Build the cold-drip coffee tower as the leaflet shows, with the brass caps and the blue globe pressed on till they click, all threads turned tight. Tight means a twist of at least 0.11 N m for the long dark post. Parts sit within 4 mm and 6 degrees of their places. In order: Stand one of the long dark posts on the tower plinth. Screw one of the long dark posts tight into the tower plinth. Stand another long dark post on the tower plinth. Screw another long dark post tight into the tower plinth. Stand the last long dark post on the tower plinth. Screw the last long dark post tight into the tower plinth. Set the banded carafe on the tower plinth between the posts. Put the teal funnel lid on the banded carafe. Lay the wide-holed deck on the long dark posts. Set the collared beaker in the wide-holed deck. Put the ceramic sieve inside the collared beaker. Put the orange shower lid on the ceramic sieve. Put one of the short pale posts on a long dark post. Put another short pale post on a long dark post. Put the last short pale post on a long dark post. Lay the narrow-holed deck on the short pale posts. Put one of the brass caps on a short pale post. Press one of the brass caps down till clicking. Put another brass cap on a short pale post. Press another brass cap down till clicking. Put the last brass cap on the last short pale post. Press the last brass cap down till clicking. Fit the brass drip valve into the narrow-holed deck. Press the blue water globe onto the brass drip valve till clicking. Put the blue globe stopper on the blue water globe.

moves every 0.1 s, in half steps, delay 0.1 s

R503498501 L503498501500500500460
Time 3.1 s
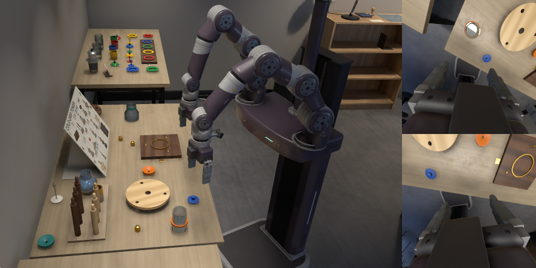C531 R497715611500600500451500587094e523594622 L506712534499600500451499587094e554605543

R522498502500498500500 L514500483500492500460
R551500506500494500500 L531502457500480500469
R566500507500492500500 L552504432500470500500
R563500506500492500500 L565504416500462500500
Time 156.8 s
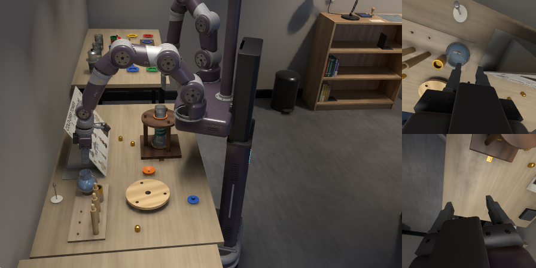C531 R471715722499600500416499445078e489591710 L387736579490600498474499597036e433622586

L413528430496510505500
L417526437498510505500
L433520450498508505500
L453514465498506505500
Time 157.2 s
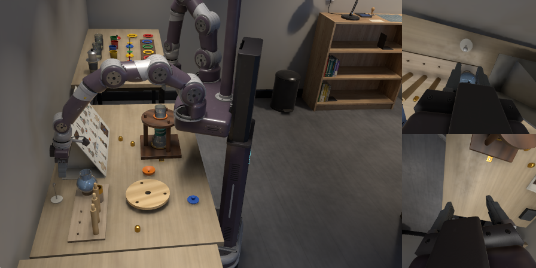C531 R471715722499600500416499445078e489591710 L368742564488599498482500598036e425638578

L474506482
R503500501
hold
L503500501
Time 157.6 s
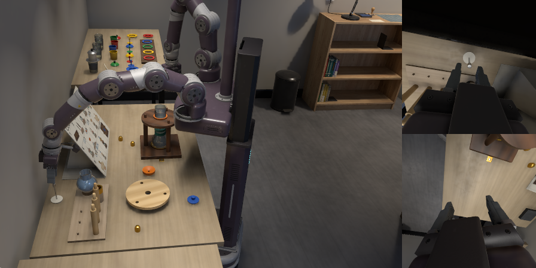C531 R471715722500600500416500445078e489591710 L361744559486599498485500599036e423646575

hold
hold
L503498501
hold
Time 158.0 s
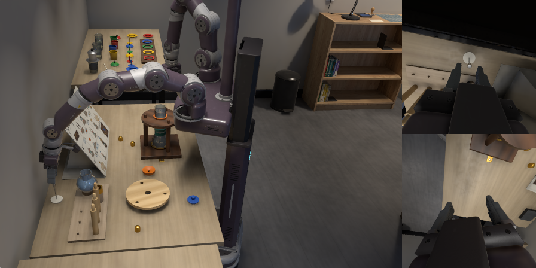C531 R471715722500600500416500445078e489591710 L361744559486599498485500599036e424646575

hold
L502516503
L501532506
L500534504
L499530503
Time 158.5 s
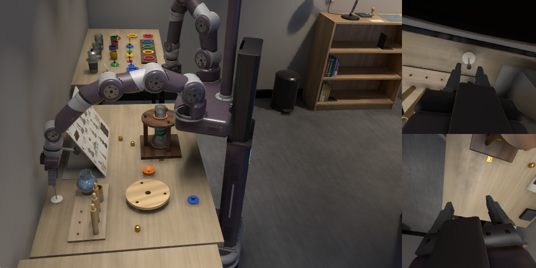C531 R471715722500600500416500445078e489591710 L362748560486599498485500599036e423649575

L501522502
L503514501500502500473
L503508501
hold
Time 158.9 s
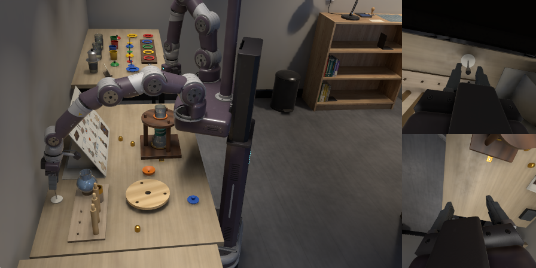C531 R471715722500600500416500445078e489591710 L361753560486599498486500599021e422654575

hold
hold
L503500501500498500497
hold
hold
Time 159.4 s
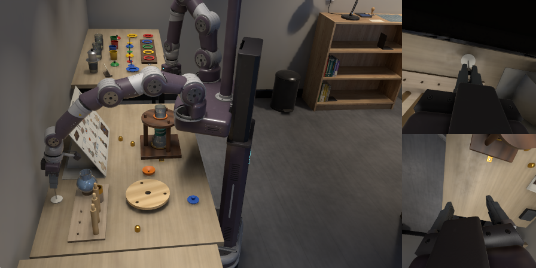C531 R471715722500600500416500445078e489591710 L361754560486599498486500599011e422654575

L504466503500498500500
L508430507500496500500
L519400517501492502500
L534392532500490500500
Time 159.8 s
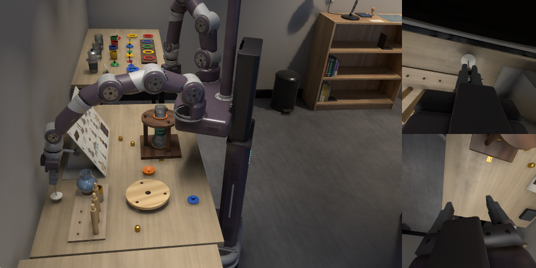C531 R471715722500600500416500445078e489591710 L362747560486599498483500599011e423647576

L545396548500490500500
L557408562500490500500
L566422569499490498500
L572432572501488497500
